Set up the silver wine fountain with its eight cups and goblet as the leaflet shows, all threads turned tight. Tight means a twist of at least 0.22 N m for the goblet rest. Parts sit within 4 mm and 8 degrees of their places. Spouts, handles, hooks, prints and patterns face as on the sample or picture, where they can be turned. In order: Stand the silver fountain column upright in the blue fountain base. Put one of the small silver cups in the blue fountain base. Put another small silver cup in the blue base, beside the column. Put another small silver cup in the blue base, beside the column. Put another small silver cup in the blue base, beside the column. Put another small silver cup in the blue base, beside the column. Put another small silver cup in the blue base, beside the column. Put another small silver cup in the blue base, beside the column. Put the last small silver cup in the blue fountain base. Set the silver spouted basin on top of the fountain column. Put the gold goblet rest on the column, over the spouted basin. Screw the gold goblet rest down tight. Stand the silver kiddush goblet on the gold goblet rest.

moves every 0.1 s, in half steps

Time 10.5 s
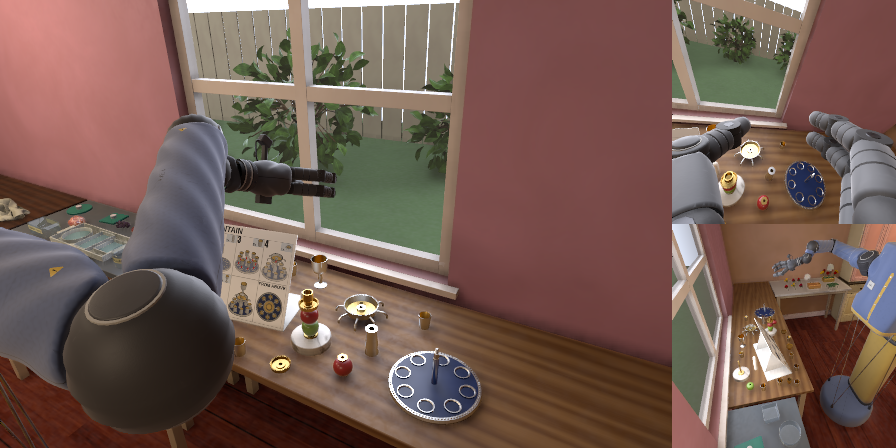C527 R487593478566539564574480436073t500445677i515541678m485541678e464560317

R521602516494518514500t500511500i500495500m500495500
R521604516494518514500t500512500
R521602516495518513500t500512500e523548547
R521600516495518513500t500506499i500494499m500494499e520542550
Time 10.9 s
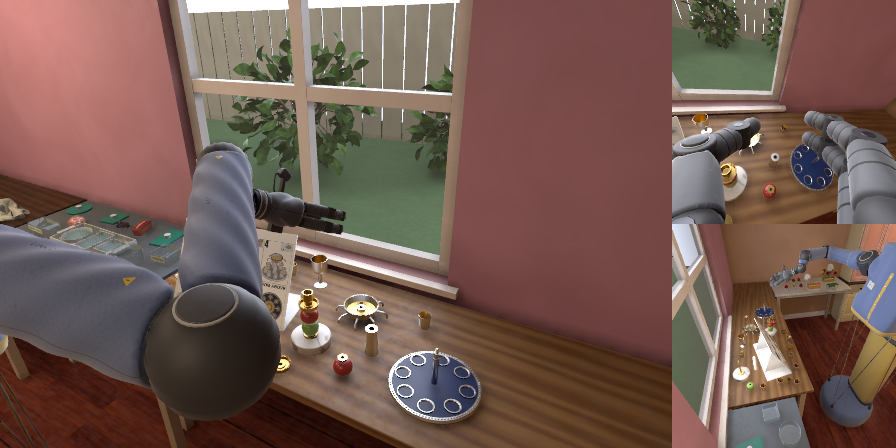C527 R493616481569548555567485428055t500459677i515536678m485536678e470572329

R521600516495518513500t500503500i500499500m500499500e519546546
R521602516495516513500t500506499i500496499m500496499e512550544
R522606515495516515500t500501500i500502500m500502500
R522602515497516514500
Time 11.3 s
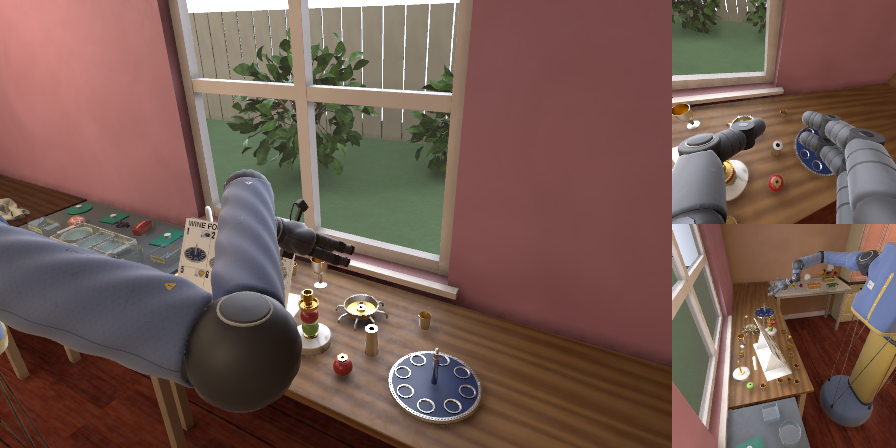C527 R498638484570556545560489421046t500465676i515533677m485533677e473583340

R522600515497516514500
R522602515498516513500
R522602515500516514500
R522602515500514514500
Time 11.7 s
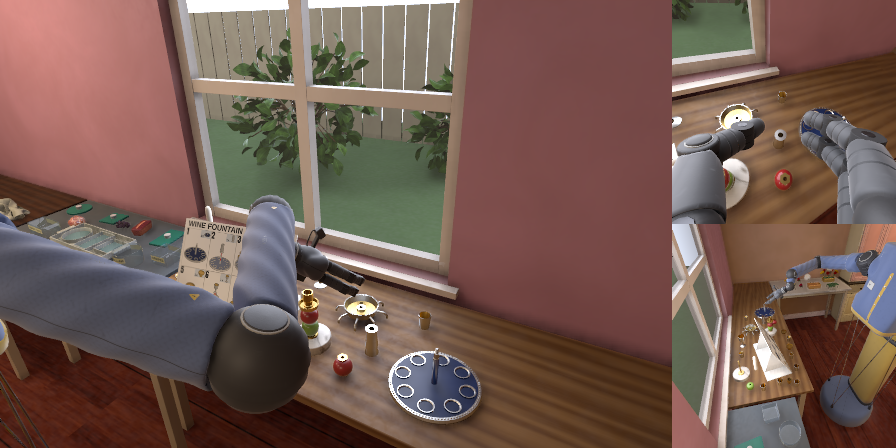C527 R504661487568564536551494414050t500463676i515535678m485535678e474593348

R522600515500514514500
R524600513500512511500
R522596515501510510500
R518578510501506507500
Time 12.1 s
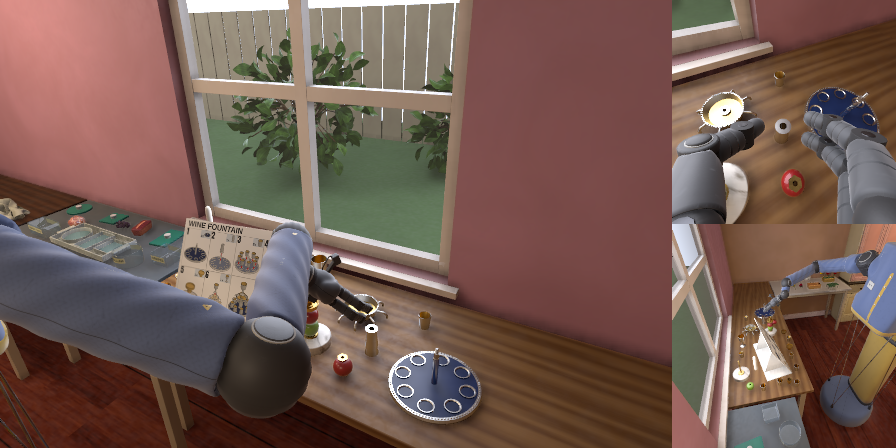C527 R510683490565570530543498410050t500463676i515535678m485535678e473603354

R514558506501504504500
R508534503
R503518503
R499506501
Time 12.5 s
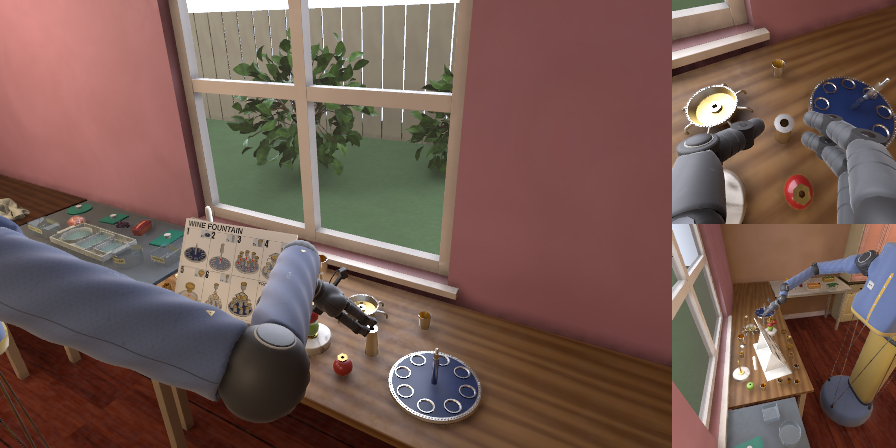C527 R513693492564571529542500409050t500463676i515535678m485535678e473606356

hold
hold
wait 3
R496494498
R494492497
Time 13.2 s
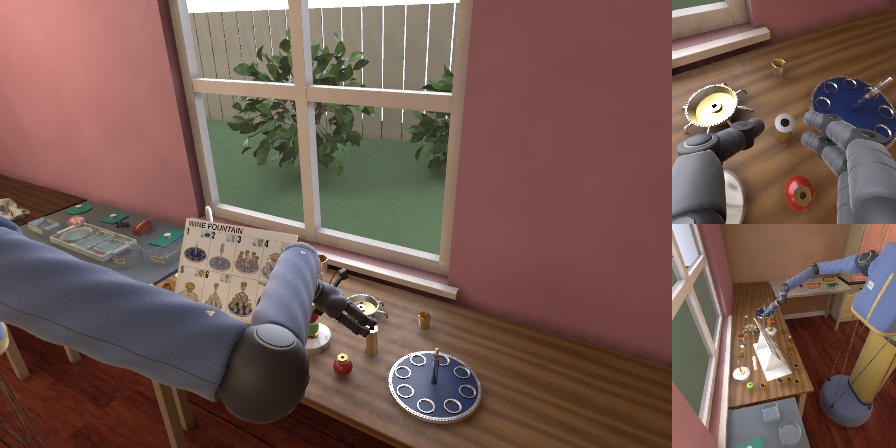C527 R513693492564571529542500409050t500463676i515535678m485535678e472606356

hold
hold
hold
R506508500
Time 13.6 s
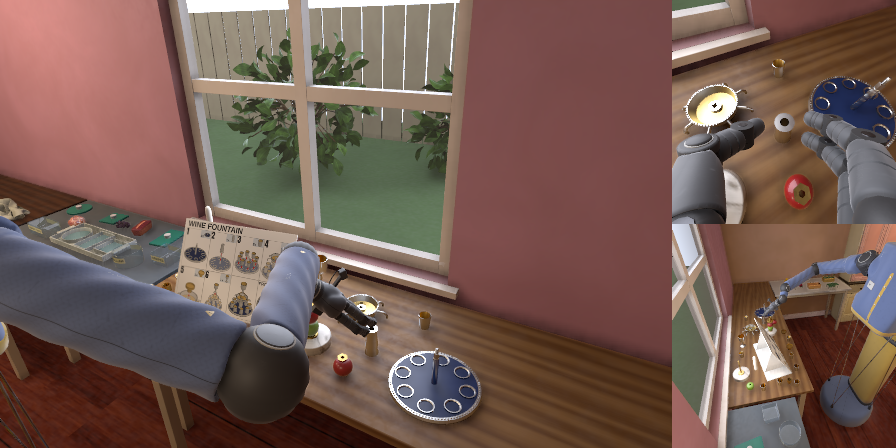C527 R512692491564571529542500409050t500463676i515535678m485535678e473606355

R516522502503500500500
R517536503
R515542505
R511542506
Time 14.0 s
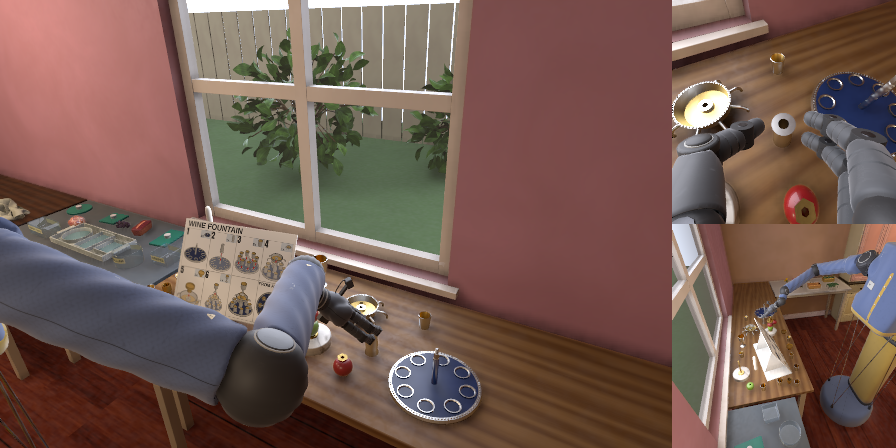C527 R517701493564571530542501409050t500463676i515535678m485535678e472608356

R510540505
R506528503
R501516501
R499506501
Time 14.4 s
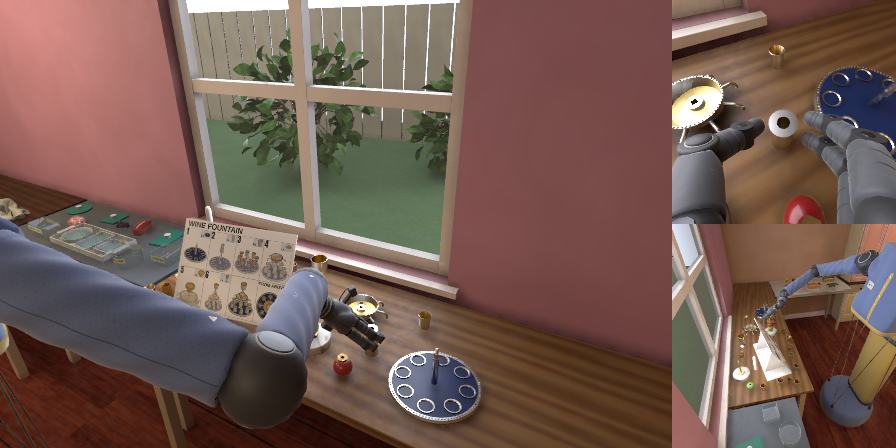C527 R518707493564571530542501409050t500463676i515535678m485535678e471611357

hold
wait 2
Rt500508500i500493500m500493500
Rt500511500i500489500m500489500
Rt500511500i500489500m500489500
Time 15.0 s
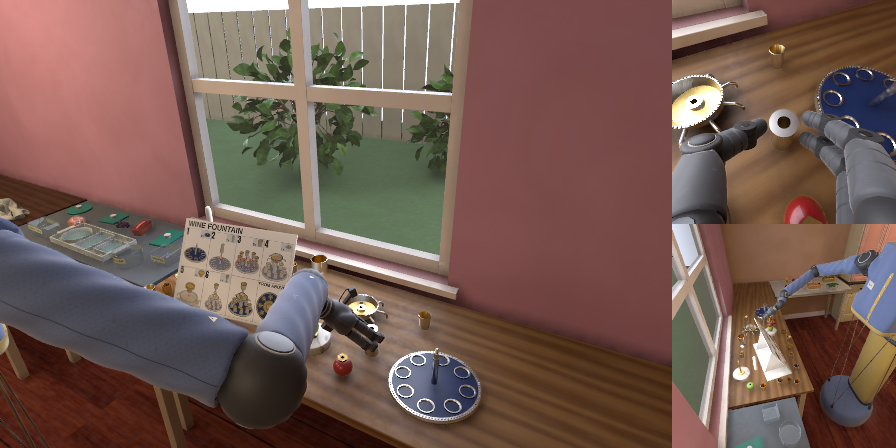C527 R518707493564571530542501409039t500469676i515530678m485530678e471611357

Rt500501500i500499500m500499500
Rt500504498i500498499m500498499
Rt500510497i500494498m500494498
Rt500515495i500489497m500489497
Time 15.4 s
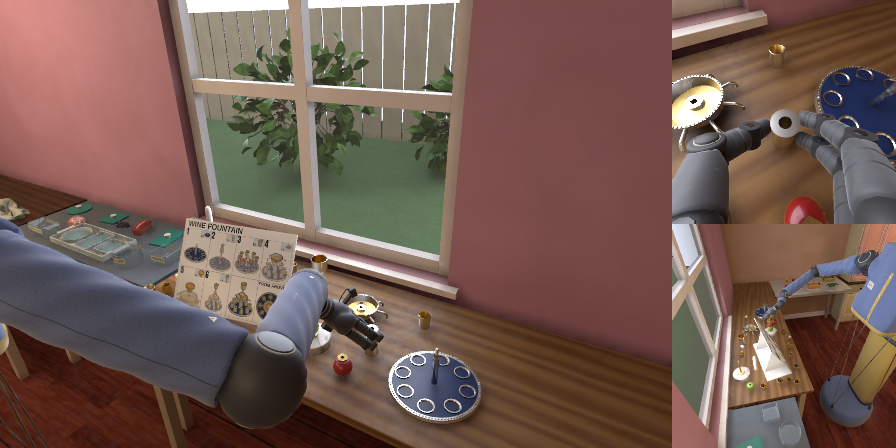C527 R518707493564571530542501409030t500474675i515526677m485526677e471611357

Rt500513496
Ri500489497
hold
hold
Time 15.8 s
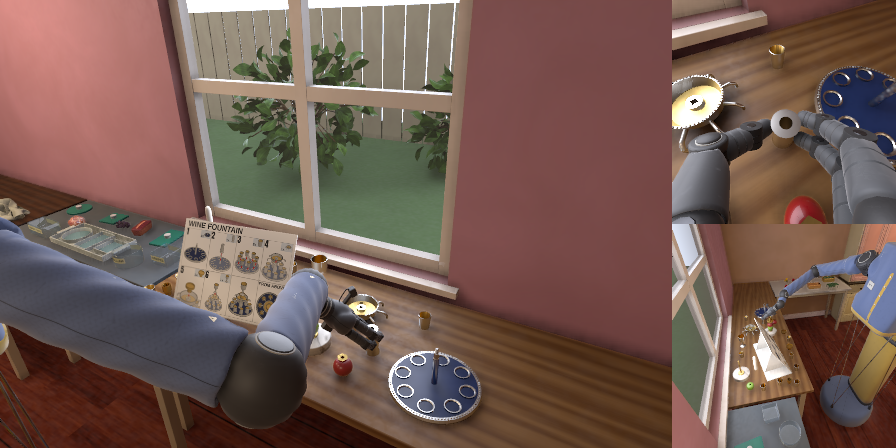C527 R518707493564571530542501409027t500475675i515525677m485524677e471611357

R499478499
R502454496
R515424486499504499500
R528406474497508500500
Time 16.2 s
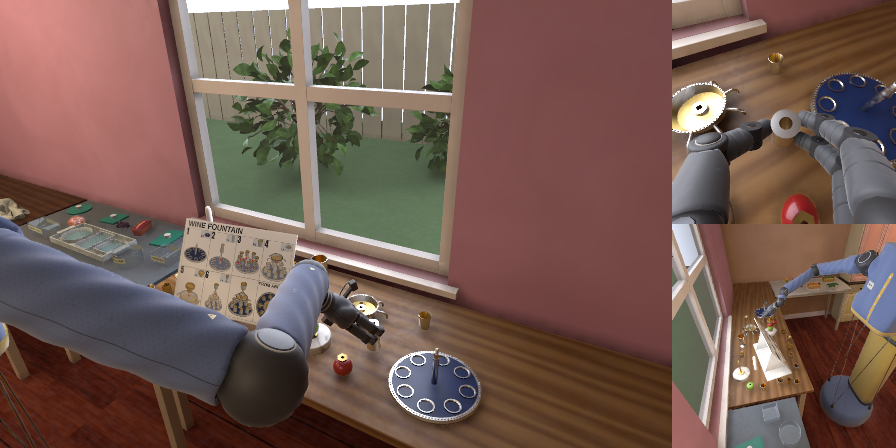C527 R519702493564570530542501409027t500475675i515525677m485524677e472608356

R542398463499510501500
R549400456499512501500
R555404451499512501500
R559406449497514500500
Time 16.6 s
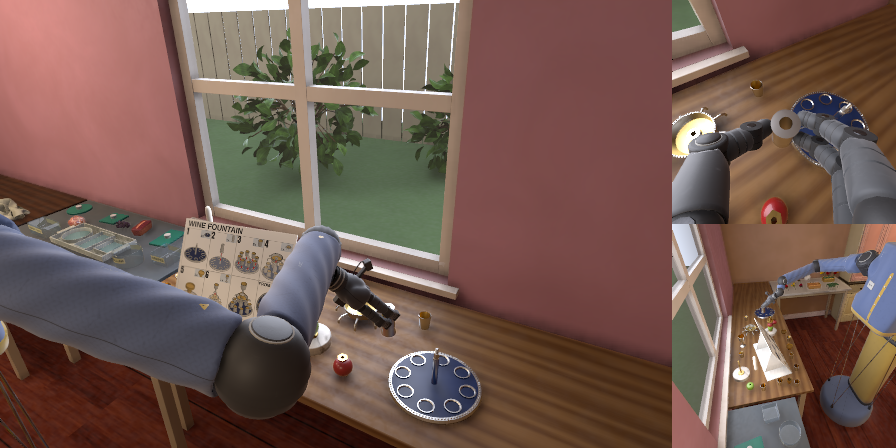C527 R528682485566571525535500406027t500475675i515525677m485524677e474599351

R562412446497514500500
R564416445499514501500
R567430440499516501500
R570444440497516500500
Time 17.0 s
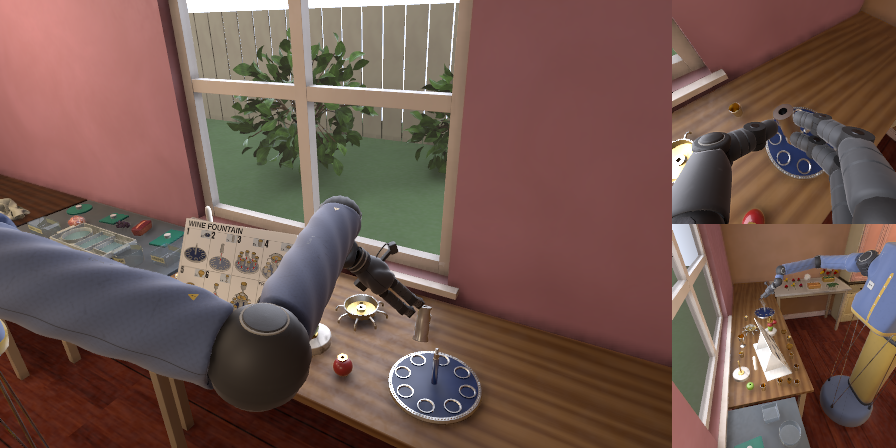C527 R543664471567572517525500403012t500484673i515518675m485518675e474590347

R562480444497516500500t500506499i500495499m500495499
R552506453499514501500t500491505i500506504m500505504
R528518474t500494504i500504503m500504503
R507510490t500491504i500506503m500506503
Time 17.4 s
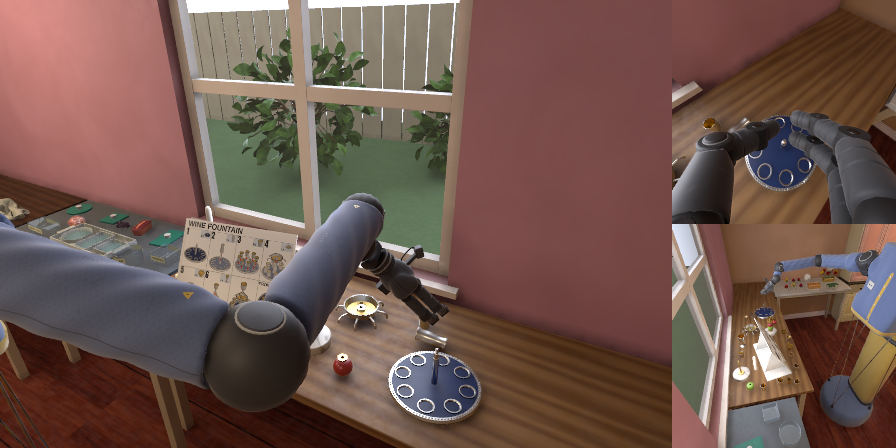C527 R555664462568573511516499401015t500481675i515519677m485519677e474589345

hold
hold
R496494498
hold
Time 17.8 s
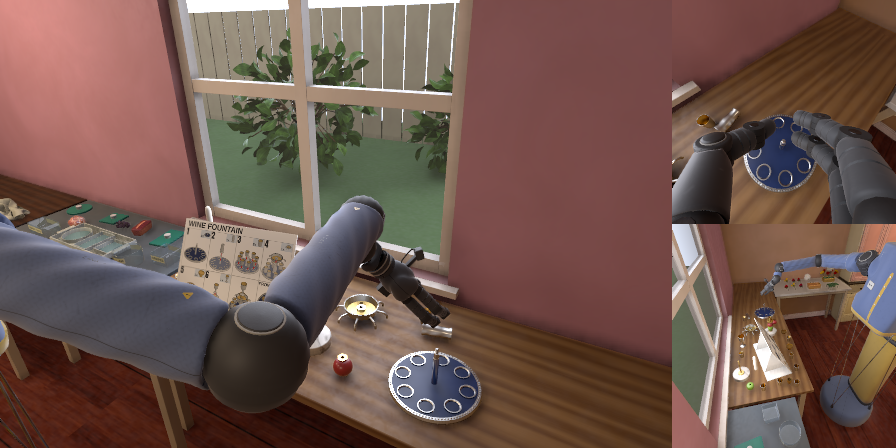C527 R554664461568573510516499401021t500478677i515521678m485521678e474589345

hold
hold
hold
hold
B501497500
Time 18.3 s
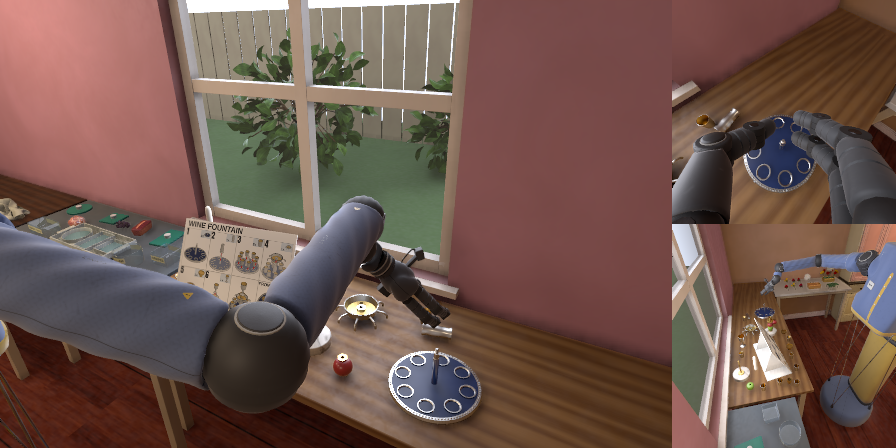C527 R555664461568573510516499401021t500478677i515521678m485521678e474589345

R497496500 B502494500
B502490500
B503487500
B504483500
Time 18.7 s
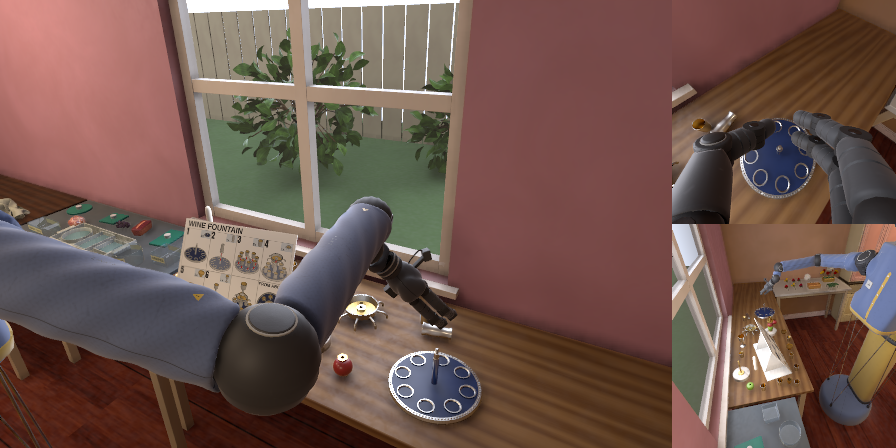C527 R559664460568573510516499401021t500478677i515521678m485521678e478589344

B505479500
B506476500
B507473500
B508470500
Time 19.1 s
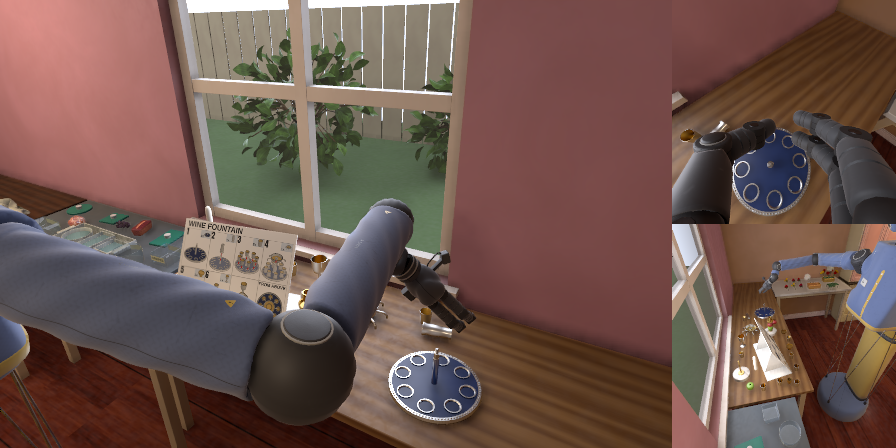C527 R569664457568573510516499401021t500478677i515521678m485521678e487589340

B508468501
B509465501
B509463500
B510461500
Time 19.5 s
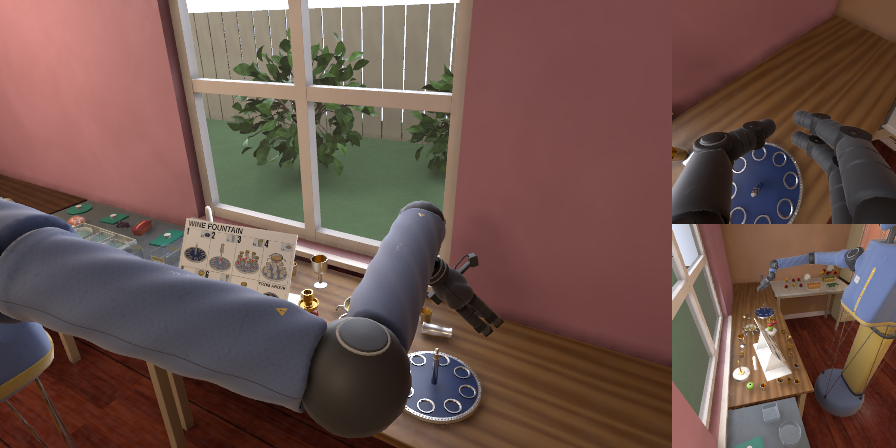C527 R584664452568573510516499401021t500478677i515521678m485521678e501589336

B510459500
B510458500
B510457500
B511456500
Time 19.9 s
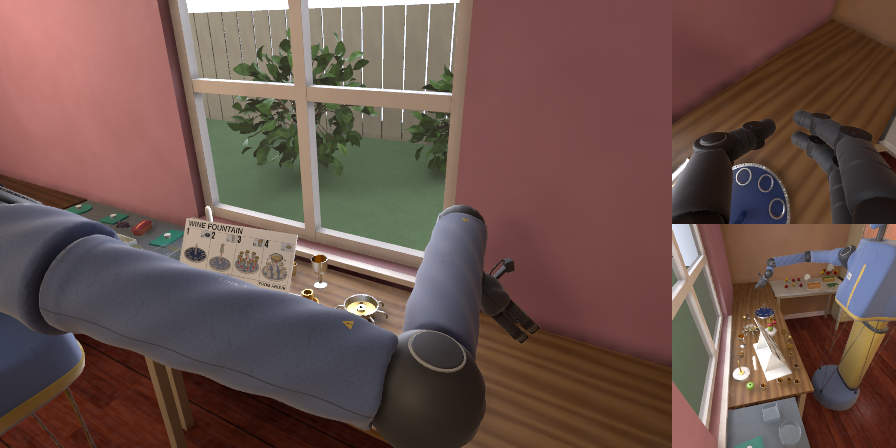C527 R601664447568573511517499401021t500478677i515521678m485521678e518589330

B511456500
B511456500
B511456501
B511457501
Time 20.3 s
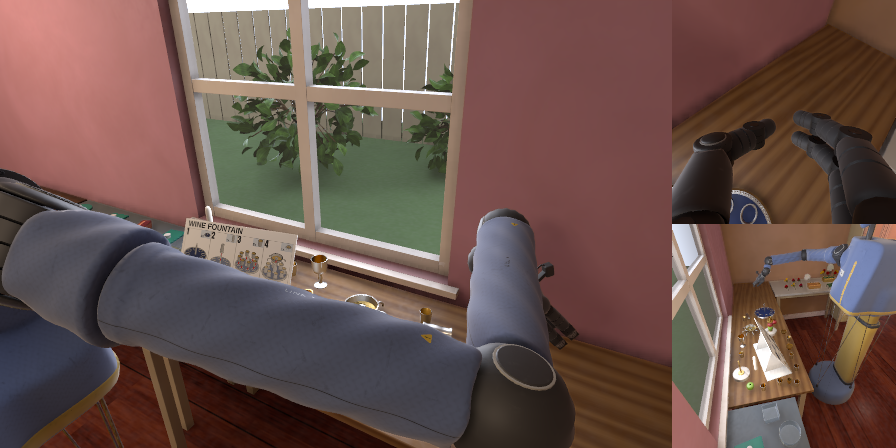C527 R619664441568573511517499401021t500478677i515521678m485521678e536589325

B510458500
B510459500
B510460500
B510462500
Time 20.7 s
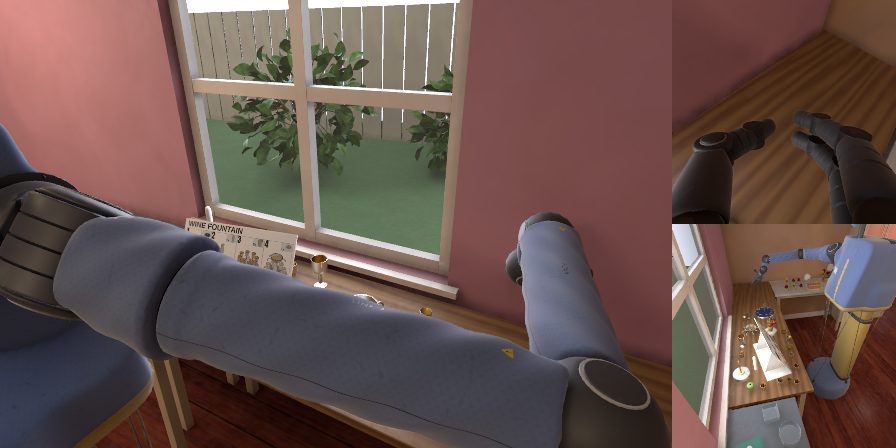C527 R636664435568573511517499401021t500478677i515521678m485521678e553589319

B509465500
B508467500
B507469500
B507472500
